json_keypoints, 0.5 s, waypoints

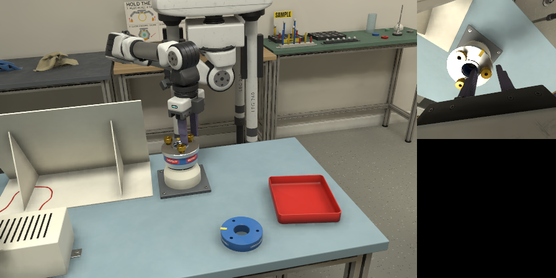R 627 -130 137, -1 0 -100, -81 59 1, 42. Base. Camera 1557 -156 588, -89 7 -45, 10 99 -4
{"arm": {"points": [628.4, -130.9, 257.1, 652.5, -148.8, 136.8, 602.4, -112.0, 137.4]}, "base": [0.0, 0.0, 0.000]}

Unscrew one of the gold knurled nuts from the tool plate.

{"arm": {"points": [628.4, -130.9, 257.1, 639.2, -139.0, 137.0, 615.7, -121.7, 137.2]}}
